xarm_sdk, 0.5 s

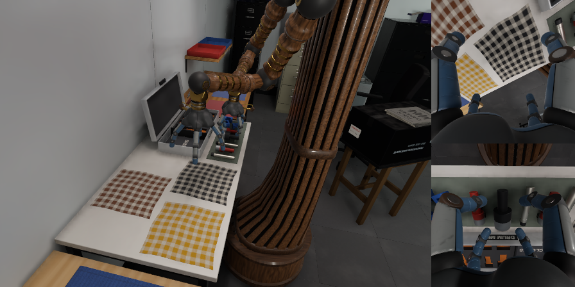R 291 -143 903, 1 0 -100, 82 57 0, 100, tips 0 -60 179, 60 0 179, 0 60 179, -60 0 179. L 454 262 1029, 0 0 -100, 0 -100 0, 195, tips 0 110 179, 110 0 179, 0 -110 179, -110 0 179. Base. Camera 381 1215 1640, 0 -85 -53, -100 -3 6
right.set_servo_cartesian([290.7, -142.9, 902.6, 179.8, 0.2, 125.0])
right.set_gripper_position(434)
right.move_thumb(0.0, -59.8, 179.1)
right.move_index(59.5, 0.0, 179.0)
right.move_middle(0.0, 59.5, 179.0)
right.move_ring(-59.6, 0.0, 179.0)
left.set_servo_cartesian([453.6, 262.4, 1029.1, -179.9, 0.1, 0.1])
left.set_gripper_position(850)
left.move_thumb(0.0, 109.7, 178.9)
left.move_index(109.8, 0.0, 178.8)
left.move_middle(0.0, -109.8, 178.8)
left.move_ring(-109.8, 0.0, 178.8)
base.move(0.0, 0.0, 0.0)

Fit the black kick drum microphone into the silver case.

right.set_servo_cartesian([295.2, -144.1, 871.3, 179.7, 0.2, 124.9])
right.set_gripper_position(435)
right.move_thumb(0.0, -59.6, 179.0)
right.move_index(59.9, 0.0, 179.1)
right.move_middle(0.0, 59.9, 179.1)
right.move_ring(-60.0, 0.0, 179.1)
left.set_servo_cartesian([454.1, 262.5, 1028.8, -179.9, 0.0, 0.1])
